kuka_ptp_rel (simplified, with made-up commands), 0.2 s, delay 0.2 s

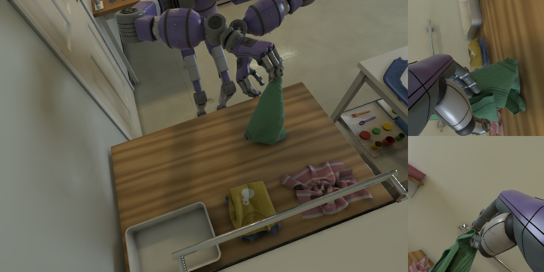R joints 144 29 -100 92 38 -33 74, 685 42 363, 58 34 -74, 64 37 67, 0, tips 16 48 121, 22 59 126, 3 54 125, -13 50 122. L joints 135 28 -104 116 37 -78 31, 586 49 191, 57 52 -63, -64 76 4, 45, tips 15 -17 124, 21 -77 126, 4 -77 125, -13 -77 122. Torso joints 330. Base. Camera 1103 -258 872, -50 6 -86, 31 94 -11

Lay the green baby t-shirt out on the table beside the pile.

R: PTP_REL {A1 -0.12, A2 0.04, A3 0.01, A4 0.03, A5 -0.13, A6 0.01, A7 0.07}
L: PTP_REL {A1 -0.17, A2 -1.36, A3 -0.49, A4 -1.23, A5 -0.50, A6 -0.23, A7 -0.92}
L: GRIP(45.6)
